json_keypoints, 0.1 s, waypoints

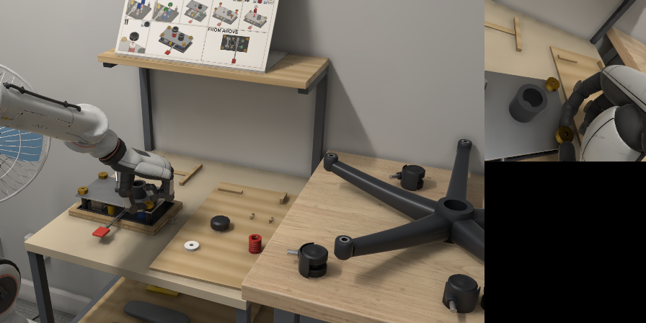R 522 -53 57, 4 -1 -100, 86 -51 4, 7, tips 17 46 155, 31 84 157, 9 63 103, -14 59 91, -31 57 82. Base. Camera -494 -786 785, 81 39 -44, 43 -90 1
{"arm": {"points": [517.0, -51.2, 176.6, 510.1, -46.1, 56.2, 533.0, -59.8, 57.3], "thumb": [17.1, 45.7, 155.0], "index": [31.5, 84.1, 157.0], "middle": [9.1, 63.2, 102.5], "ring": [-13.6, 58.5, 91.0], "little": [-30.6, 57.4, 82.0]}, "base": [0.0, 0.0, 0.000]}

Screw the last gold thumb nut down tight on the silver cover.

{"arm": {"points": [516.6, -50.0, 177.1, 511.9, -47.4, 56.8, 529.5, -58.0, 57.6], "thumb": [27.3, 49.8, 152.9], "index": [25.5, 80.1, 155.0], "middle": [9.0, 63.2, 102.6], "ring": [-13.7, 58.5, 91.2], "little": [-30.4, 57.4, 82.0]}, "base": [0.0, 0.1, 0.000]}
